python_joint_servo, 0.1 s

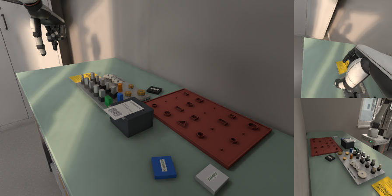R joints -57 27 79 -20 45 2, 459 618 194, -1 0 -100, 66 75 -1, 52, tips 21 16 177, 21 117 178, 9 62 105, -14 57 94, -31 56 85. Torso joints 479. Base. Camera 278 -319 394, 57 68 -46, 78 -63 3
arm.servo_j([-0.993, 0.465, 1.372, -0.341, 0.782, 0.027])
arm.gripper.move(0.052)
arm.move_thumb(0.021, 0.016, 0.177)
arm.move_index(0.021, 0.117, 0.178)
arm.move_middle(0.009, 0.062, 0.105)
arm.move_ring(-0.014, 0.057, 0.094)
arm.move_little(-0.031, 0.056, 0.085)
torso.move(0.479)
base.move(0.000, 0.000, 0.000)

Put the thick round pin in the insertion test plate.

finish()
